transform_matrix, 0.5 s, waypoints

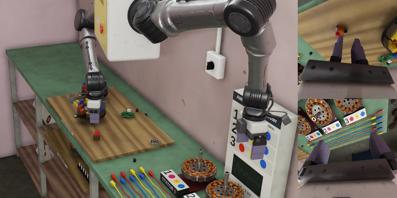R 301 -447 1134, 0 0 -100, 0 -100 0, 94. L -73 257 911, 0 0 -100, 26 96 0, 22. Base. Camera -350 -1648 1893, 24 88 -42, 97 -24 4
right matrix: 1.000 0.000 0.000 0.301 0.000 -1.000 0.000 -0.447 0.000 0.000 -1.000 1.134; gripper: 0.094
left matrix: -0.965 0.263 -0.003 -0.073 0.263 0.965 -0.002 0.257 0.002 -0.002 -1.000 0.911; gripper: 0.022
base: 0.000 0.000 0.000

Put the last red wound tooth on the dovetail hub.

right matrix: 1.000 0.000 0.000 0.301 0.000 -1.000 0.001 -0.447 0.000 -0.001 -1.000 1.135
left matrix: -0.966 0.258 -0.003 -0.070 0.258 0.966 -0.001 0.229 0.003 -0.002 -1.000 0.890
